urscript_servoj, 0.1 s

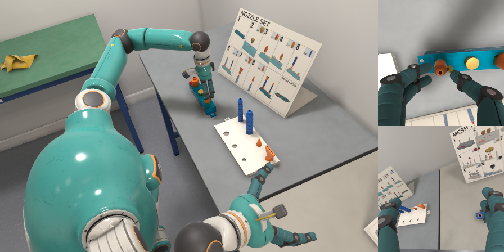R joints 25 79 51 139 -90 89 -26, 388 -319 329, 83 25 -50, 2 -91 -42, 126, tips 0 -75 146, 12 74 147, -12 74 147. L joints 87 84 -63 104 -83 90 125, 473 333 88, 1 0 -100, 11 99 0, 29, tips 0 24 146, 12 -22 147, -12 -22 147. Torso joints 447. Base. Camera 175 -558 885, 15 68 -72, 92 -36 -14
servoj([0.4385, 1.3844, 0.8931, 2.4224, -1.5658, 1.5470, -0.4512]) # right
rq_move(0) # right
set_thumb([0.000, -0.075, 0.146]) # right
set_index([0.012, 0.074, 0.147]) # right
set_middle([-0.012, 0.074, 0.147]) # right
servoj([1.5257, 1.4604, -1.0976, 1.8192, -1.4428, 1.5783, 2.1849]) # left
rq_move(197) # left
set_thumb([0.000, 0.024, 0.146]) # left
set_index([0.012, -0.022, 0.147]) # left
set_middle([-0.012, -0.022, 0.147]) # left
set_torso([0.447])
set_base([0.000, 0.000, 0.0000])

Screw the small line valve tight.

servoj([1.5235, 1.4682, -1.0985, 1.8226, -1.4358, 1.5694, 2.6436]) # left
set_base([0.000, 0.000, 0.0001])
